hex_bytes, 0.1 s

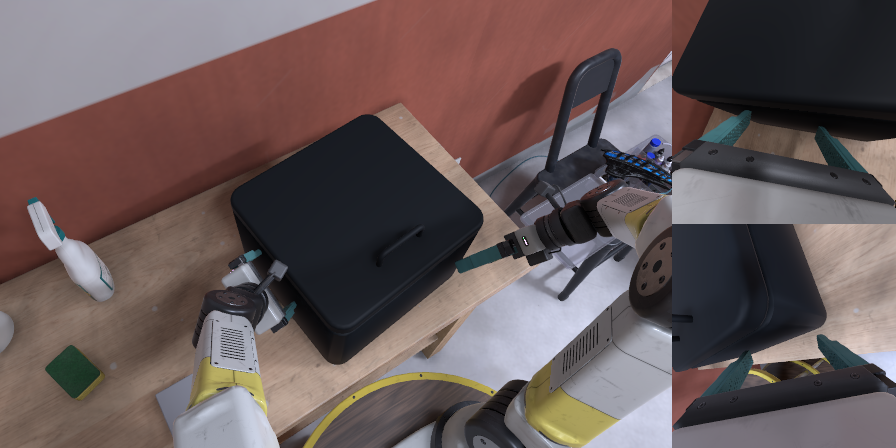R 316 837 419, -62 79 1, 70 55 45, 110. L -92 833 365, 14 79 59, 57 42 -71, 110. Camera 1877, 3 86 51, 100 -4 0

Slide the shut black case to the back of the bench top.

82A8008108008008000118DE7CD8997D8822838000
